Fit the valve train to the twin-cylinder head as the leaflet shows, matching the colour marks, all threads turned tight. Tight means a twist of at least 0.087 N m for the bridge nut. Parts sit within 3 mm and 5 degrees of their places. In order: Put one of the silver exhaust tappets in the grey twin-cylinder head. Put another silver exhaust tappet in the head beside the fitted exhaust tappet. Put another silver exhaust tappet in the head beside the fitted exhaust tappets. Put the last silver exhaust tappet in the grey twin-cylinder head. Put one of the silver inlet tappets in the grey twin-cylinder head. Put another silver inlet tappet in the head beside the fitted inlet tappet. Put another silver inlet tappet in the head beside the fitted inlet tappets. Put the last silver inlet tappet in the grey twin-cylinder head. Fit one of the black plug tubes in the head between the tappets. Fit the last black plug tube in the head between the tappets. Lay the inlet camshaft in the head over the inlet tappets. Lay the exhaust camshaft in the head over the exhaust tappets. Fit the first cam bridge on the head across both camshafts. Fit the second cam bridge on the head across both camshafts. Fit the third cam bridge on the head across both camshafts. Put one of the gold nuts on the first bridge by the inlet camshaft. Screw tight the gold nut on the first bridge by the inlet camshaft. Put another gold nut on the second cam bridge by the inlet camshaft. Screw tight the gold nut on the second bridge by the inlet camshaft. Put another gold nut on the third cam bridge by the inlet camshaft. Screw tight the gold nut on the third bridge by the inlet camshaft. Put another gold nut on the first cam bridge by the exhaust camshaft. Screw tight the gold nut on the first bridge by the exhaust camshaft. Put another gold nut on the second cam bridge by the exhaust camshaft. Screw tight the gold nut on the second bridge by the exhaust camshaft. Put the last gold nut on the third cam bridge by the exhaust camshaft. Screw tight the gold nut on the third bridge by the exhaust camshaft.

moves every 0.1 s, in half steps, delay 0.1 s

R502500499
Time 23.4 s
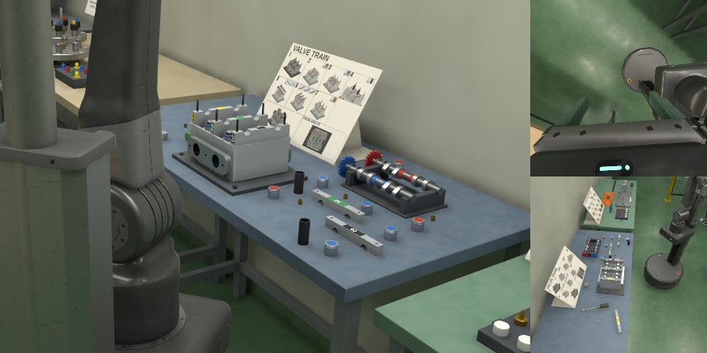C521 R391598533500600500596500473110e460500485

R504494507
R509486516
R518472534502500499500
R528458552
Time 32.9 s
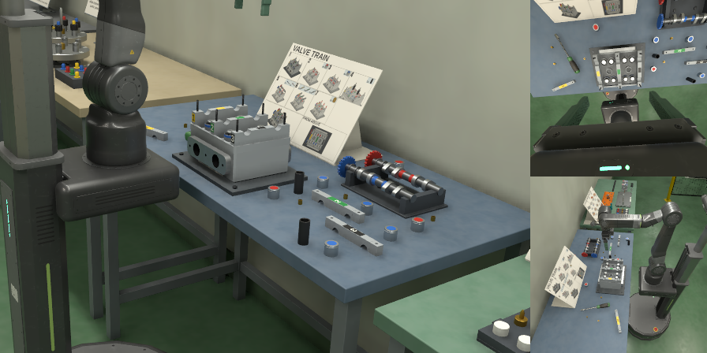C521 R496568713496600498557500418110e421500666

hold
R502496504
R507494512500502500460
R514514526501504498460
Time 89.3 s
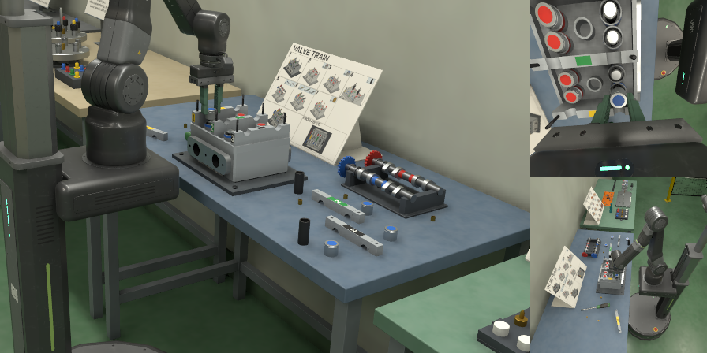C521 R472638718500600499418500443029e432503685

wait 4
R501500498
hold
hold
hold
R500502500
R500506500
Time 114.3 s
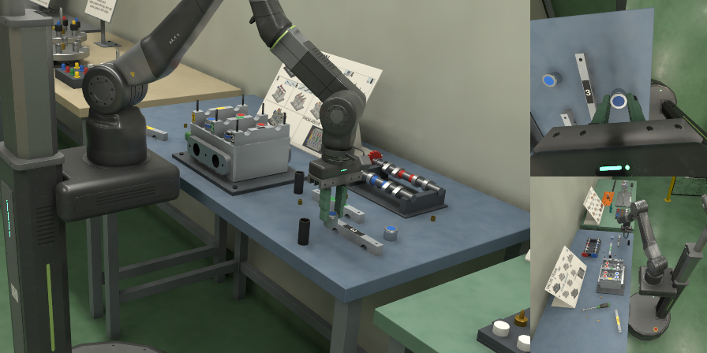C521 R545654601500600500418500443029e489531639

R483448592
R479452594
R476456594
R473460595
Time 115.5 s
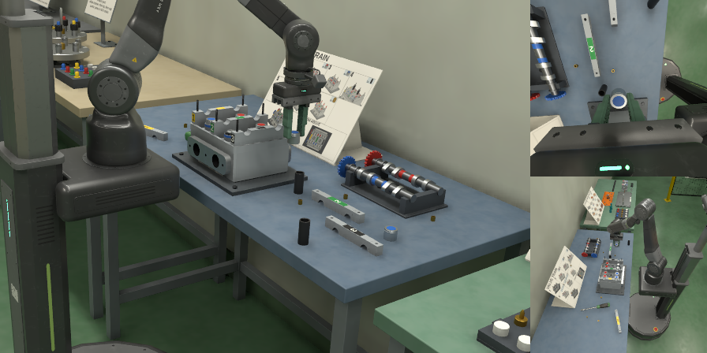C521 R523631661500600500418500443029e457508669

R435482584
R430484581
R427488579
R424494575
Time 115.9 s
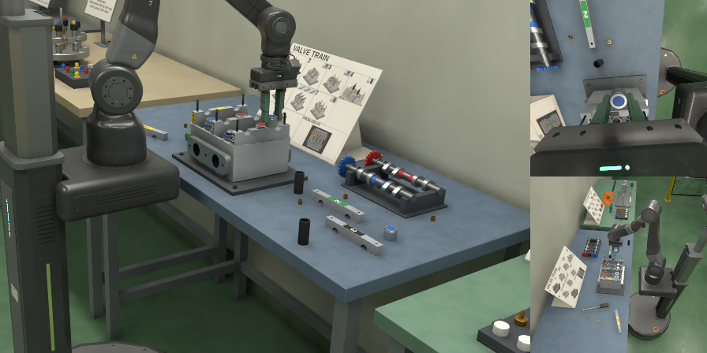C521 R510628677500600500418500443029e447505672

R423498574
R422506568
R423516562
R441532545
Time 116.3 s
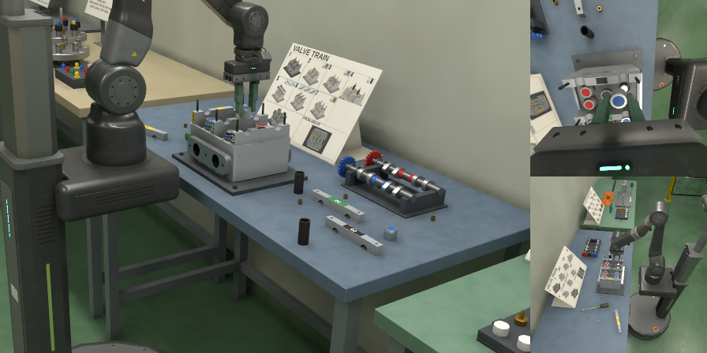C521 R494629692500600500418500443029e435502674

R464540529
R483536515
R492528504
R500516500
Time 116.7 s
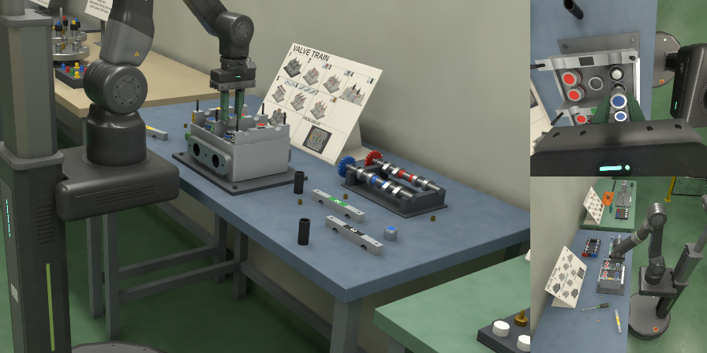C521 R487636698500600500418500443029e436503678

R501508498
hold
R498500499
R498500499
hold
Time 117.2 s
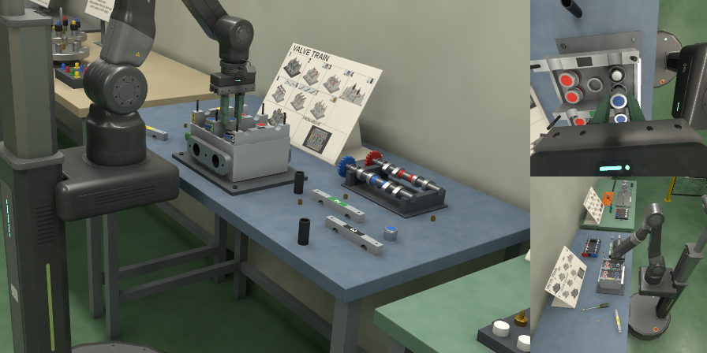C521 R487638697500600500418500443029e438503679

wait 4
R501500498
hold
hold
hold
R498502499
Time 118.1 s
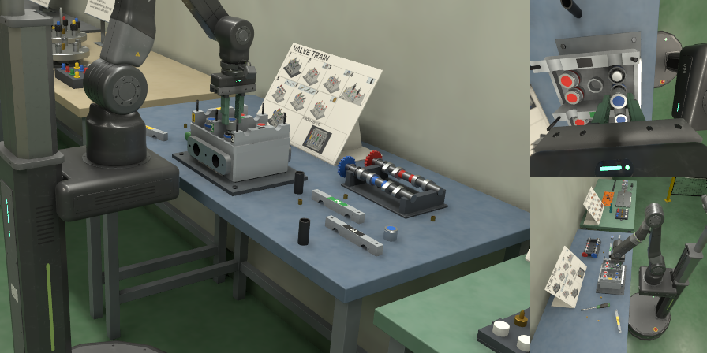C521 R487638697500600500418500443029e438503679

R498506499
R498510499
R500510500
R500510500
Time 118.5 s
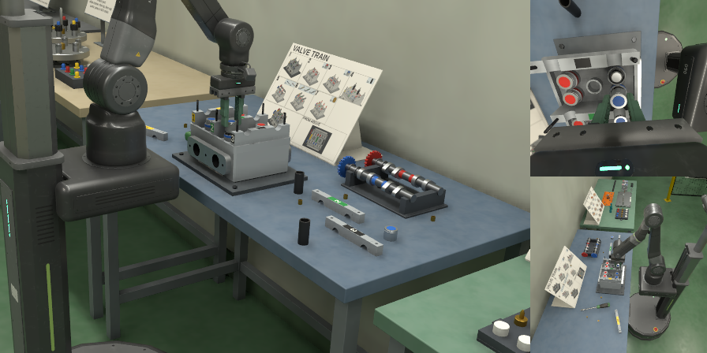C521 R487640697500600500418500443029e440504681

R498510499
R498508499
R501504498
R500502500
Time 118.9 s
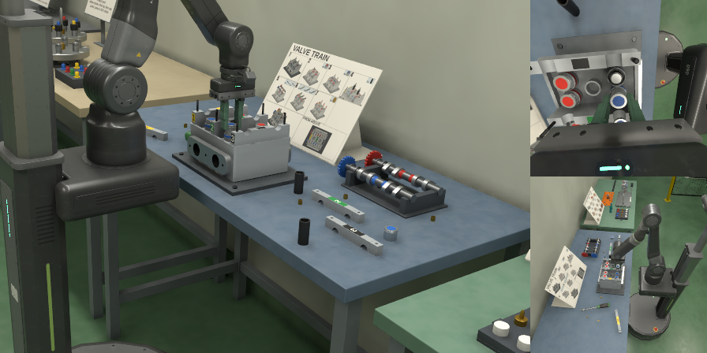C521 R487642697500600500418500443029e441504682

R499502502
R498504503
R501504503
hold
R497500498
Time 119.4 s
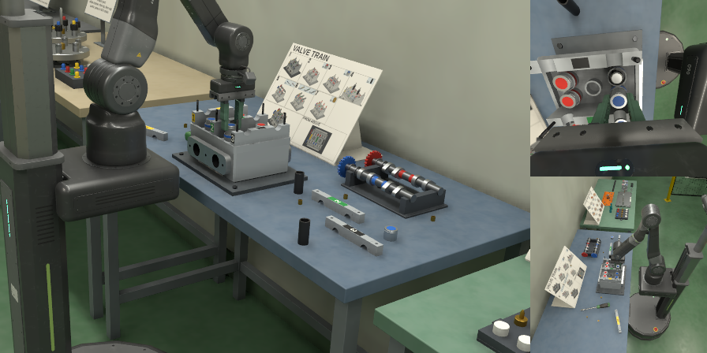C521 R487642697500600500418500443029e442505682

R497502498
R498504499
R498506499
R498508499
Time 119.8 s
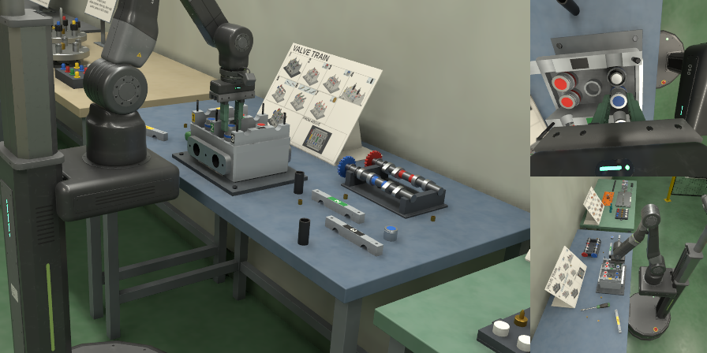C521 R487643697500600500418500443029e442505683

R498508499
R500508500
hold
R498502499
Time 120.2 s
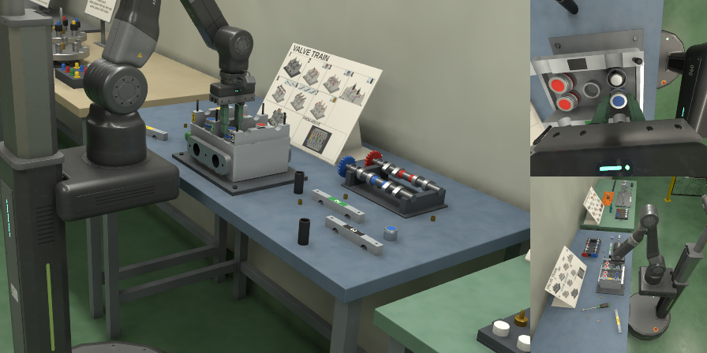C521 R487645697500600500418500443029e444506684

R498500499
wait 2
R498500499500500500510
R498500499500500500509
hold
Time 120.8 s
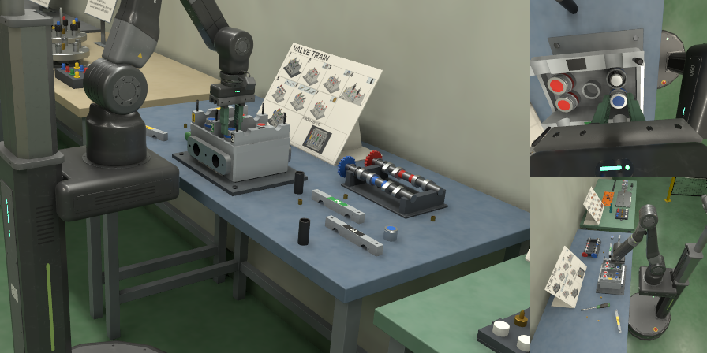C521 R487645697500600500418500443037e444506684

hold
R500498500
hold
hold
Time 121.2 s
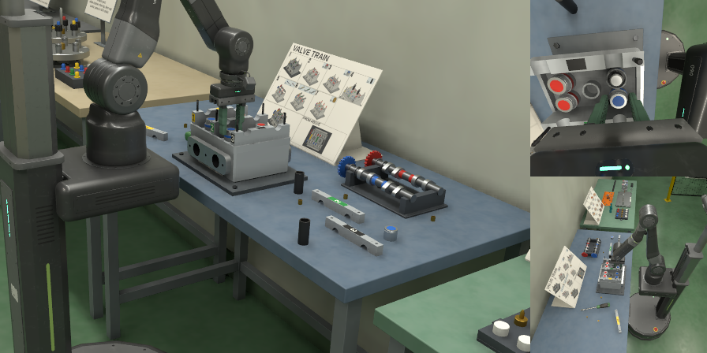C521 R487645697500600500418500443038e444506684

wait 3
R498488499
R501472498
R512454496
R528444490501500498508
